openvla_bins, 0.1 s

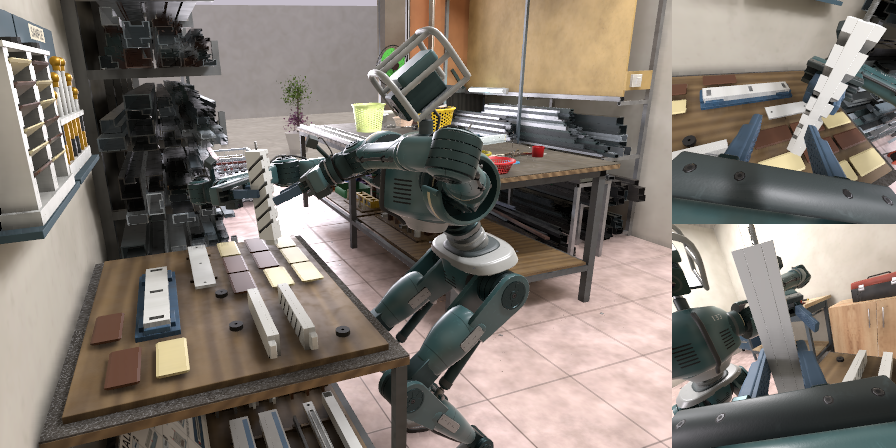R -190 -81 1229, 86 4 -51, -50 30 -81, 32. L -127 -65 1166, -87 42 27, 16 -30 94, 55. Base. Camera 532, -3 -95 -30

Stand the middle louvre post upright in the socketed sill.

128 128 128 128 128 128 44 128 135 138 127 152 120 127 128 128 128
